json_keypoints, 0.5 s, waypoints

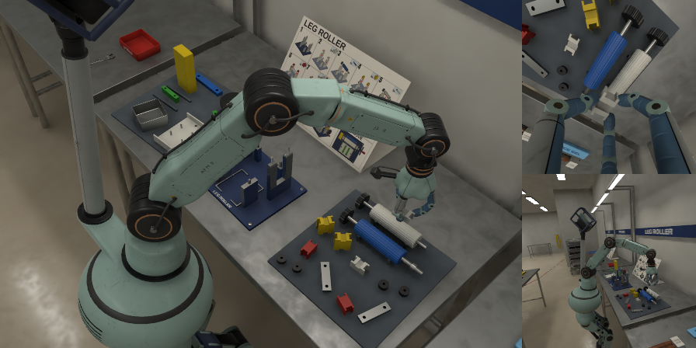R 454 -340 1018, 0 -2 -100, 99 12 0, 29, tips 0 -25 147, 18 11 145, -18 11 146. Base. Camera -340 -729 2076, 43 50 -75, 76 -65 0
{"arm": {"points": [453.7, -338.1, 1137.5, 429.8, -343.1, 1017.5, 478.1, -337.4, 1017.5], "thumb": [0.0, -24.5, 146.6], "index": [18.3, 11.0, 145.4], "middle": [-17.9, 11.1, 145.5]}, "base": [0.0, 0.0, 0.000]}

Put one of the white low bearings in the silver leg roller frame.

{"arm": {"points": [421.8, -195.7, 1178.7, 406.0, -205.2, 1058.9, 435.2, -188.0, 1058.5], "thumb": [0.0, -18.2, 144.5], "index": [16.0, 6.5, 143.8], "middle": [-16.9, 6.1, 144.5]}, "base": [-0.1, 0.0, 0.000]}
